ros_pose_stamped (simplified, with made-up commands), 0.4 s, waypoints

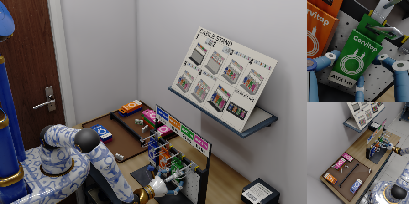R 433 -438 118, 100 0 1, 0 -100 1, 61, tips 0 -47 146, 27 21 145, -27 21 145. Base. Camera -404 -1342 1290, 51 67 -54, 79 -61 0
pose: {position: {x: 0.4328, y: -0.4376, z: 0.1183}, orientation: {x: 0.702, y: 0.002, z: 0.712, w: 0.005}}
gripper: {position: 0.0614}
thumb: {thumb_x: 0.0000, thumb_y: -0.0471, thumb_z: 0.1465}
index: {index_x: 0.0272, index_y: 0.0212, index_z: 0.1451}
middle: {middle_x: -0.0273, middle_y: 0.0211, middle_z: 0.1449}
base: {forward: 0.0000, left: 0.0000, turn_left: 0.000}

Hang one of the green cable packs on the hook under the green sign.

pose: {position: {x: 0.4326, y: -0.4373, z: 0.1180}, orientation: {x: 0.702, y: 0.002, z: 0.712, w: 0.005}}
gripper: {position: 0.0691}
thumb: {thumb_x: 0.0000, thumb_y: -0.0516, thumb_z: 0.1466}
index: {index_x: 0.0302, index_y: 0.0232, index_z: 0.1454}
middle: {middle_x: -0.0305, middle_y: 0.0231, middle_z: 0.1452}
